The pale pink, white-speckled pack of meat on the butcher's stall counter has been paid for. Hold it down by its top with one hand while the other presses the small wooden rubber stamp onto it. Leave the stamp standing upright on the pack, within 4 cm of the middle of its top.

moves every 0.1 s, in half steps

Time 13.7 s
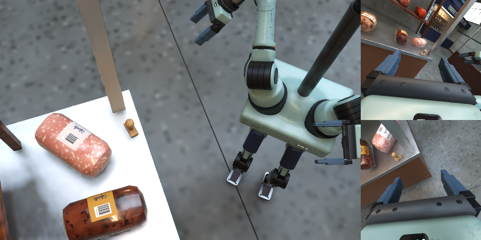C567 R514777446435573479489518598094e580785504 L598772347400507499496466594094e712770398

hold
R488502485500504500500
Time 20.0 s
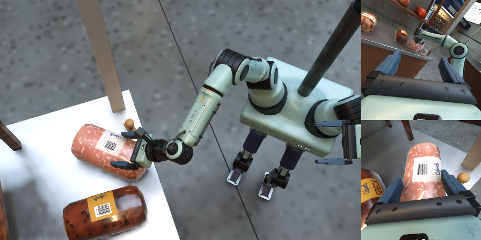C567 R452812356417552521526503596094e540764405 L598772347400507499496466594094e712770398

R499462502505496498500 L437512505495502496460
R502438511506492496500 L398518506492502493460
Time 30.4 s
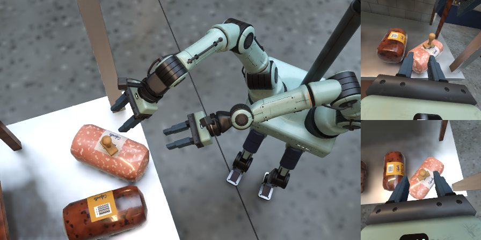C567 R457769362435572474463500593060e544756427 L492790355407530479478500598046e618759384

L500502500500500500523
hold
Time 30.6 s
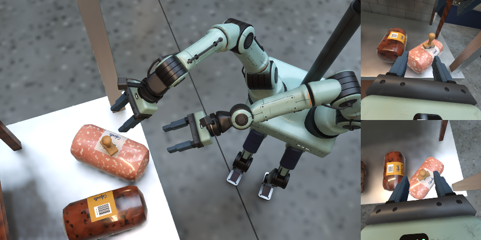C567 R457769362435572474463500593060e544756427 L492790355407530479478500598059e618759384

hold
hold
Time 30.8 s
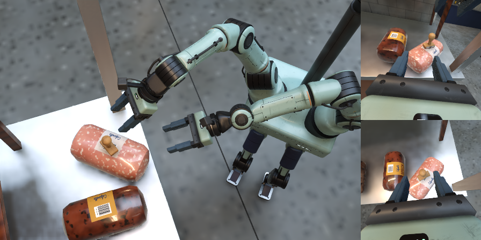C567 R457769362435572474463500593060e544756427 L492790355407530479478500598059e618759384

hold
hold
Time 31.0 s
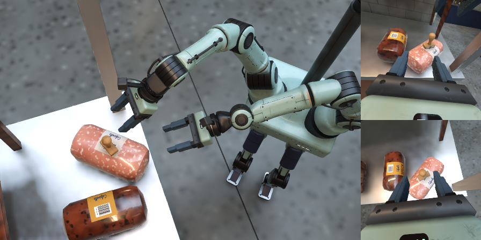C567 R457769362435572474463500593060e544756427 L492790355407530479478500598059e618759384

hold
hold
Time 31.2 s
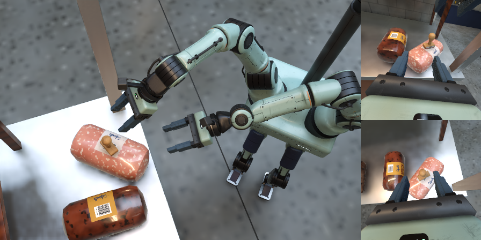C567 R457769362435572474463500593060e544756427 L492790355407530479478500598059e618759384

done
